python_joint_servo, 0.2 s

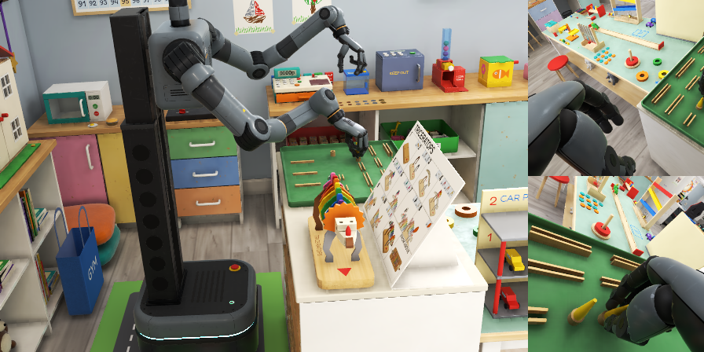R joints 37 12 -53 79 -4 -87 86, 621 -28 35, 6 -3 -100, 88 -47 6, 2, tips 16 39 123, 25 61 125, 6 53 124, -13 40 65. L joints 39 37 0 91 60 -97 7, 633 275 255, -22 -24 -95, -92 36 12, 42, tips 17 -17 124, 26 -76 125, 6 -76 124, -13 -40 66. Torso joints 635. Base. Camera 344 -1961 814, -2 92 -40, 100 0 -6
right.servo_j([0.646, 0.210, -0.924, 1.371, -0.069, -1.513, 1.501])
right.gripper.move(0.002)
right.move_thumb(0.016, 0.039, 0.123)
right.move_index(0.025, 0.061, 0.125)
right.move_middle(0.006, 0.053, 0.124)
right.move_ring(-0.013, 0.040, 0.065)
left.servo_j([0.679, 0.642, -0.003, 1.587, 1.041, -1.697, 0.120])
left.gripper.move(0.042)
left.move_thumb(0.017, -0.017, 0.124)
left.move_index(0.026, -0.076, 0.125)
left.move_middle(0.006, -0.076, 0.124)
left.move_ring(-0.013, -0.040, 0.066)
torso.move(0.635)
base.move(0.000, 0.000, 0.000)

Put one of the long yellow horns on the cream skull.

right.servo_j([0.649, 0.212, -0.915, 1.389, -0.067, -1.531, 1.491])
right.gripper.move(0.000)
right.move_thumb(0.017, 0.047, 0.120)
right.move_index(0.025, 0.055, 0.123)
right.move_middle(0.006, 0.051, 0.122)
right.move_ring(-0.013, 0.040, 0.062)
left.move_index(0.027, -0.076, 0.125)
left.move_middle(0.006, -0.077, 0.124)
